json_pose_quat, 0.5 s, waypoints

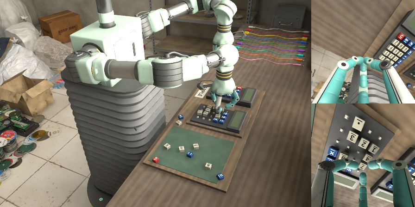R 513 43 46, 0 0 -100, 0 100 0, 26, tips 0 -20 132, 19 11 132, -18 10 132. L 425 315 122, 0 0 -100, 88 -48 -1, 0, tips 0 9 147, 7 -2 147, -6 -3 147. Base. Camera 769 -892 744, -43 70 -57, 88 47 -8
{"right": {"position": [0.513, 0.043, 0.046], "rotation": [0.000, 0.000, -1.000, -0.001], "gripper": 0.026, "thumb": [0.000, -0.020, 0.132], "index": [0.019, 0.011, 0.132], "middle": [-0.018, 0.010, 0.132]}, "left": {"position": [0.425, 0.315, 0.122], "rotation": [0.003, -0.859, -0.511, 0.001], "gripper": 0.000, "thumb": [0.000, 0.009, 0.147], "index": [0.007, -0.002, 0.147], "middle": [-0.006, -0.003, 0.147]}, "base": [0.000, 0.000, 0.000]}

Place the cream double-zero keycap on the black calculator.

{"right": {"position": [0.399, -0.064, 0.046], "rotation": [0.001, 0.286, -0.958, 0.000]}, "left": {"gripper": 0.001, "thumb": [0.000, 0.005, 0.145], "index": [0.002, 0.001, 0.144], "middle": [-0.001, 0.000, 0.144]}}
